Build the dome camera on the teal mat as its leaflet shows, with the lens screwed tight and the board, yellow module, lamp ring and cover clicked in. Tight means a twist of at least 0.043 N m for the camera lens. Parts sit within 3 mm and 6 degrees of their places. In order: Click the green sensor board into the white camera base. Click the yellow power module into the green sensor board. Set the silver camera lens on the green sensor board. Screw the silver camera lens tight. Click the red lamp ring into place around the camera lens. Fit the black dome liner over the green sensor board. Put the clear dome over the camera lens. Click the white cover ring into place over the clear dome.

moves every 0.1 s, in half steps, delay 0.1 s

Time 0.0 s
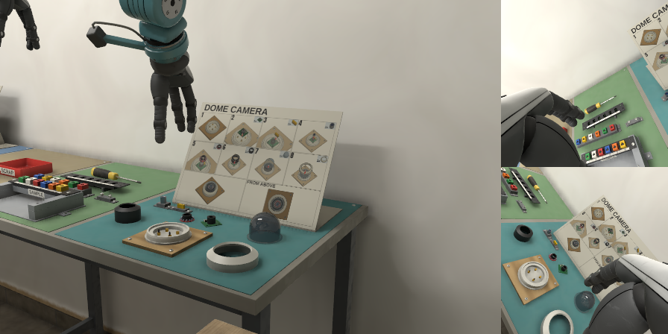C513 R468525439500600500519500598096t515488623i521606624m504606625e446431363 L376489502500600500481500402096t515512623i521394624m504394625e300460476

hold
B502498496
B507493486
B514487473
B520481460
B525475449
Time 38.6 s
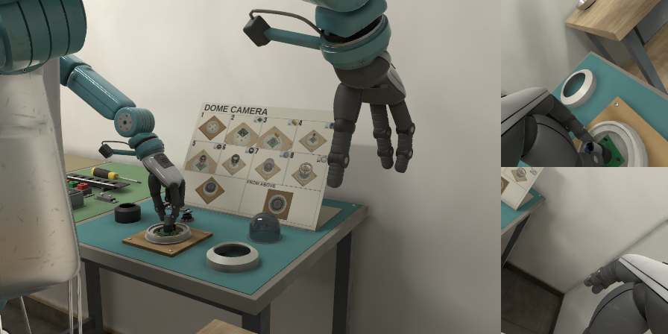C513 R532525375500600500571500570096t515488623i521606624m504606625e471431325 L455580489500600501419500559003t516466624i516440625m507455563e380496527

L498500500500562502500t499492498i501507498
L500502500500580500500t499492498i501509497m500500499
L500502500498594500500t500494499i501508498
L500500500500598500500t500492498i501509497
L498500498500596500500t500491497i502510497
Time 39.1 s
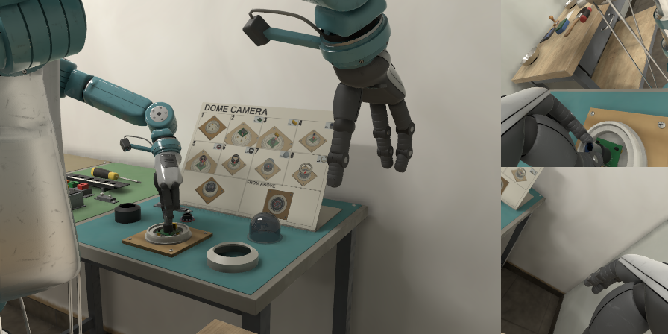C513 R532525375500600500571500570096t515488623i521606624m504606625e471431325 L455580489500600500471500596003t516465624i515439625m507455563e386507523

L498502500500596500500t500490497i502511497e581500451
L498502500502596500500t501489496i502511496
L500500500502596500500
L500500500502586500500
L498500502502568500500e542490462
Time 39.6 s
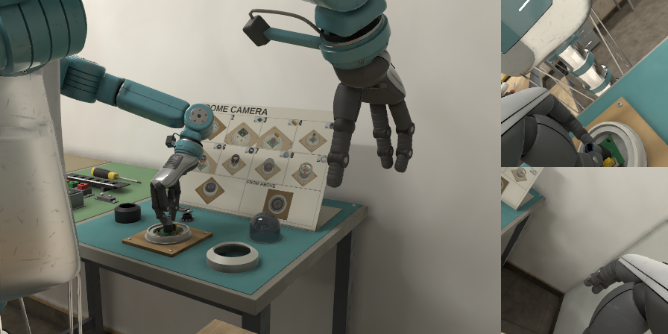C513 R532525375500600500571500570096t515488623i521606624m504606625e471431325 L455580489500600499555500583003t515466624i516440625m507455563e407508509

L498500502502544500500
Lt500490498i501508498
Lt500489497i501509497
Lt500492498i501506498
L500500500500500500500
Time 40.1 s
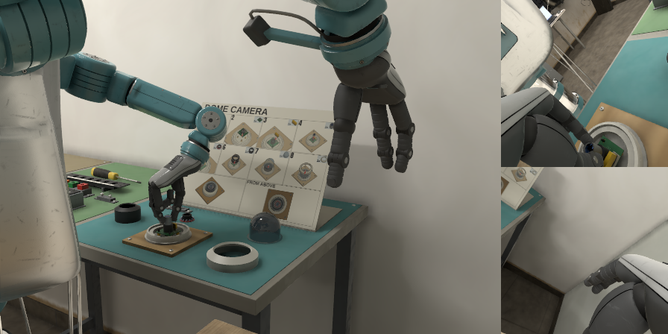C513 R532525375500600500571500570096t515488623i521606624m504606625e471431325 L455580489500600500580500560003t515466624i516440625m507455563e413507504

L500500500500498500500t500496499i500503499
L498500500500494500500t501500500i500501500
L498500500500492500500t500501500i500499500
L500500500500490500500t500502500i500499500
L500502500500478500500t500502500i500498500
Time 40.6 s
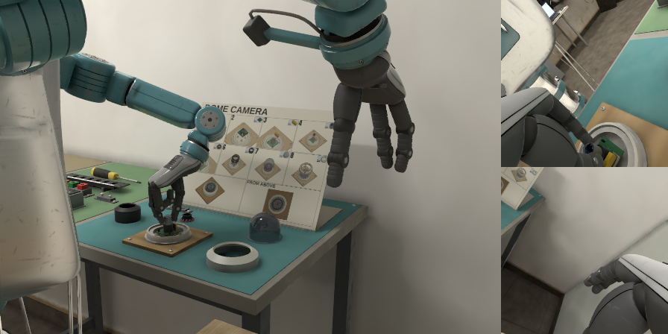C513 R532525375500600500571500570096t515488623i521606624m504606625e471431325 L455580489500600500578500562005t515468625i516439625m507455563e413507504

L500502500500460500500t501503500i500497500
L500500502500436500500
L500500500500412498500t500503500m500500503e438500555
L500500500500400498500i500499500m500501506
L500498500500398500500i500499500m499501508
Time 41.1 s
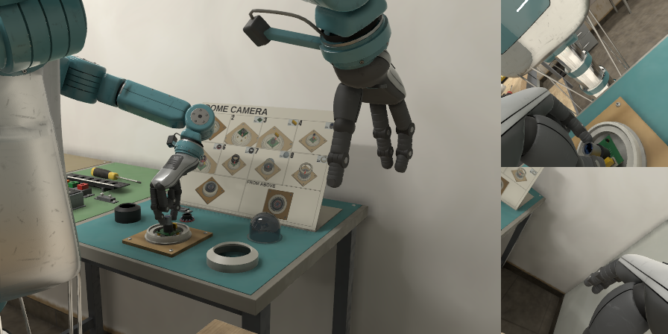C513 R532525375500600500571500570096t515488623i521606624m504606625e471431325 L455580489500600501541499591011t515471625i516436625m507456564e404508512

L500500500498396500500e412496552
L500500500498396498500m500500505
L500498500498404498500m500500502
L500498500498418500500m500500502e452468525
L500500500500426500500m500500502
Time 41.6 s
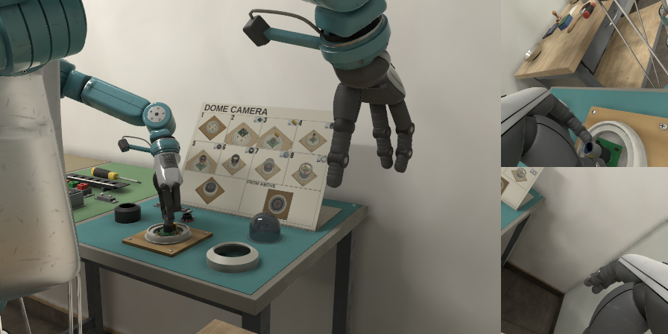C513 R532525375500600500571500570096t515488623i521606624m504606625e471431325 L455580489500600501451499587012t515472625i516435625m506457573e382506525

L500500500500436500500e491448513
L500500498498446500500
L498500498498452500500
L498500498498452500500
L500500498500444500500
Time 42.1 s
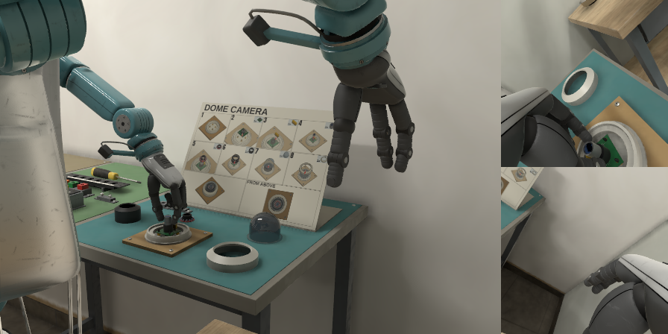C513 R532525375500600500571500570096t515488623i521606624m504606625e471431325 L455580489500600501412499548012t515472625i516435625m506457574e379496528

L500502500500428500500
L501500504500412500500e479574484
L503498505502400498500
L504498503502396498500e529566467
L502500500500396498500
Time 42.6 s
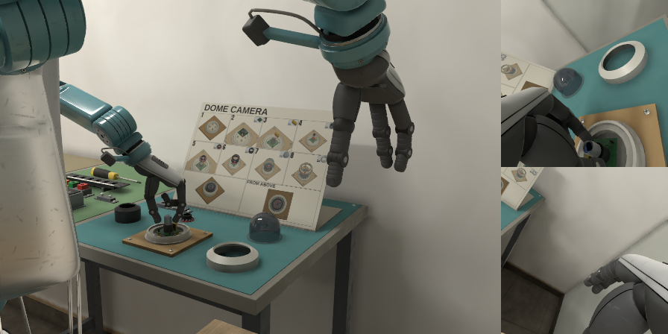C513 R532525375500600500571500570096t515488623i521606624m504606625e471431325 L455580489499600500402499481012t515472625i516435625m506457574e373513524

L502500500500396500500e563556451
L500500500502394500500
L500500498502400500500
L500502498502418502500e556534446
L500502498502440502500
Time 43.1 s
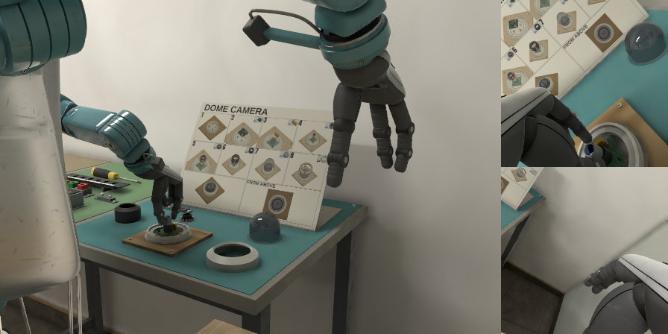C513 R532525375500600500571500570096t515488623i521606624m504606625e471431325 L455580489501600499451500413012t515472625i516435625m506457574e387528512

L500500498502468502500
hold
L500500500500498500500
hold
hold
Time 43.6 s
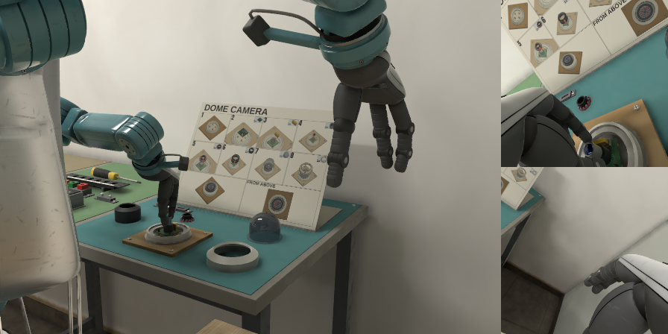C513 R532525375500600500571500570096t515488623i521606624m504606625e471431325 L455580489500600500486500401012t515472625i516435625m506457574e393531506

Lt500496500i500502500
Lt500494500i500504500
hold
Lt500495500i500504500
Lt500500499i500504500
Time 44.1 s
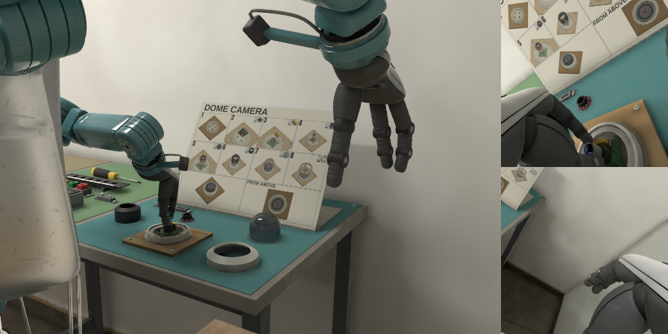C513 R532525375500600500571500570096t515488623i521606624m504606625e471431325 L455580489500600500486500401005t515468625i516438625m506457574e393531506

Lt500498499i500501500
Lt500493498i500504498m500500498
Lt501488497i501508497m500500497
L500500500500506500500t501487496i502510496m500500497
L500500500500524500500i502510497m500500497
L500500502500546500500m500500497
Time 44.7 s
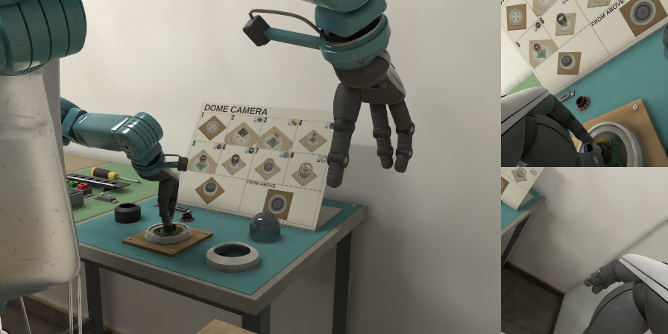C513 R532525375500600500571500570096t515488623i521606624m504606625e471431325 L455580489500600500483500402002t515466624i516440625m506457572e392531506

L500500502500570500500m500500497e460466549
L500500502500588500500m500500497
L500500502500596500500
L500500500500596500500m500500497e441448549
L500500500498596500500
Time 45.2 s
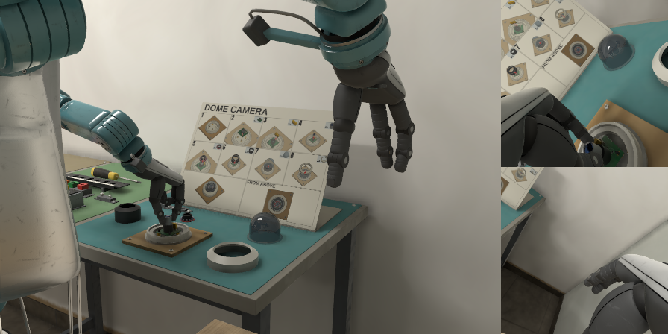C513 R532525375500600500571500570096t515488623i521606624m504606625e471431325 L455580489500600501428500431003t515466624i516440625m507456568e381522518

L500500500498596500500m500500497
L500502500498598500500e478434530
L500502500498594500500
L500500500498574500500t502489497m500499498
L500500500500556500500
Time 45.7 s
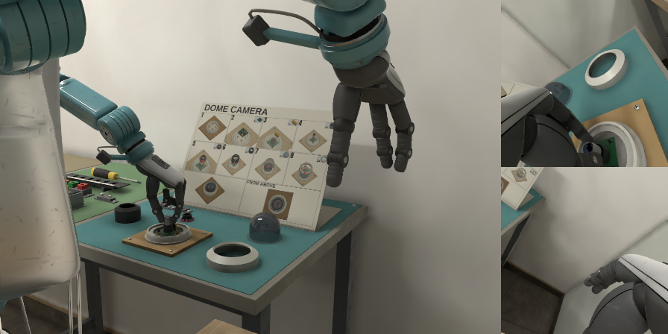C513 R532525375500600500571500570096t515488623i521606624m504606625e471431325 L455580489500600500402500519002t515465624i516440625m507456564e373506527

L500500500500550500500
L500500500500548502500
L502500502500544500500e527476495
L502500500500542500500e496528497
L500500500500542500500e484556497
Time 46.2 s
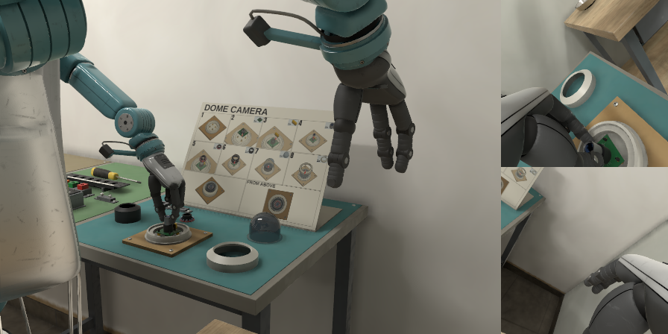C513 R532525375500600500571500570096t515488623i521606624m504606625e471431325 L455580489500600501419500559003t516466624i516440625m507455562e381492527

L498500500500544500500e489558494
L498502500500558500500
L500502500500578502500
L500502500500592500500
L500502500500596500500
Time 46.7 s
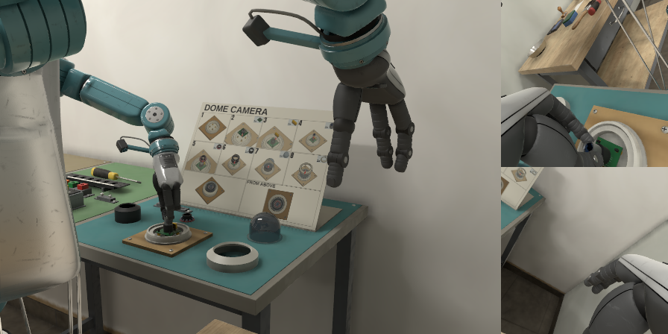C513 R532525375500600500571500570096t515488623i521606624m504606625e471431325 L455580489500600500454499589003t516465624i516439625m507455562e383505524

L500502500500596500500e582506455
L500500500500596500500
L498500500502598500500
L498502500502596500500
L500502500502586500500e562490447
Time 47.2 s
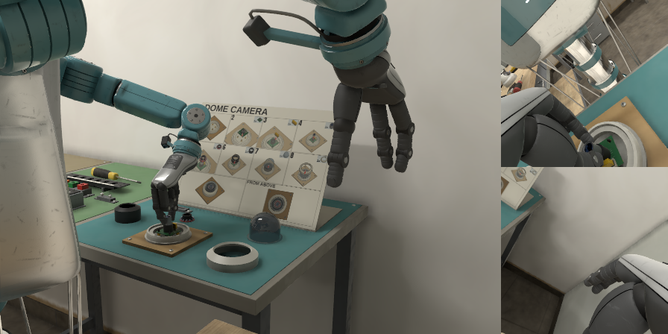C513 R532525375500600500571500570096t515488623i521606624m504606625e471431325 L455580489501600499548501588003t516465624i516440625m507455562e403508512

L500500500502568500500
L498500500502544500500
L498500500502520500500
hold
hold
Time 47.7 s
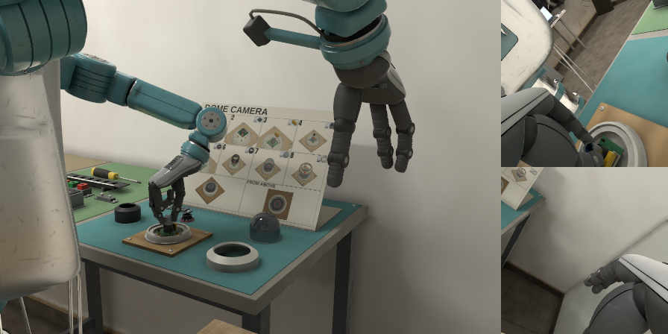C513 R532525375500600500571500570096t515488623i521606624m504606625e471431325 L455580489500600499580501559003t516466624i516440625m507455562e413507503

L500502502502496498500t500492498i500507498
L500502502502492498500t500498499i500502499
L498500502502490500500t500501500i500499500
L500500500500486500500t500501500
L500502500500470500500t500501500i500498500
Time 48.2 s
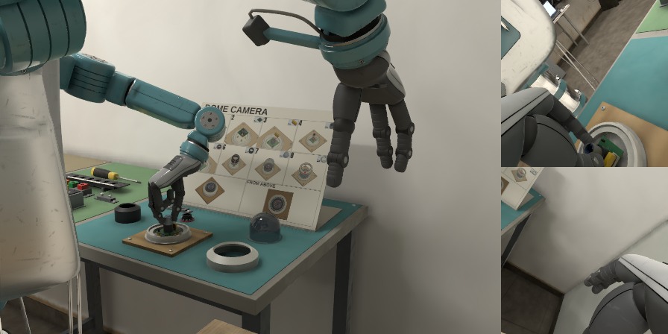C513 R532525375500600500571500570096t515488623i521606624m504606625e471431325 L455580489500600500577500564006t515468625i516439625m507455562e412507504

L500502500500450500500t500502500i500497500
L498500502500426500500t501504500i500497500e448500547
L500500502500408500500t501503500i500499500
L500500502500398500500t500503500i500499500m500501504
L500500500500396500500m500502507e413496556
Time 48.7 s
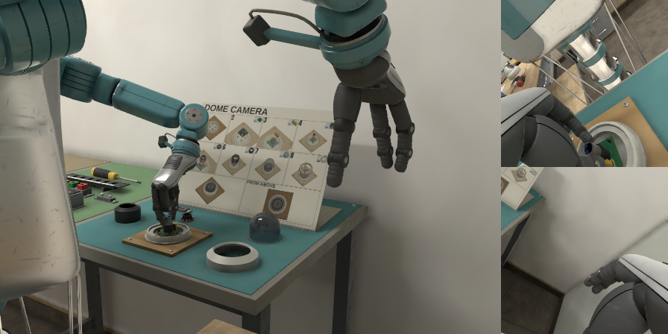C513 R532525375500600500571500570096t515488623i521606624m504606625e471431325 L455581489500600500526500597011t516471625i516436625m507456562e402508513

L500500500500396498500i499499500m500502507
L500500500500398498500m500500504
L498500500498410500500m500500503e437478530
L500498500498422500500e463458523
L500500500500430498500m500500502
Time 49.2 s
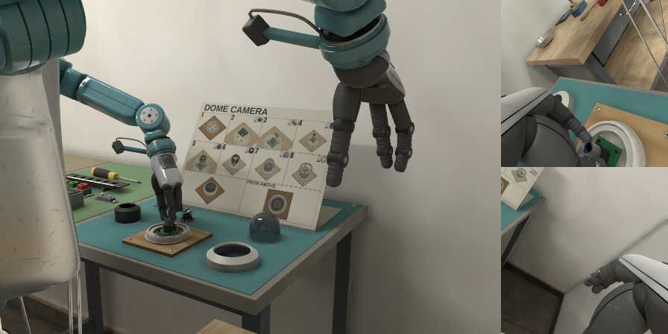C513 R532525375500600500571500570096t515488623i521606624m504606625e471431325 L455581489499600501441499580011t516472625i515435625m507458571e381505525

L500500500500440498500m500500502e498450510
L498498498498448500500
L498498498498454502500m499499502
L500500498498454500500
L500502500500442500500
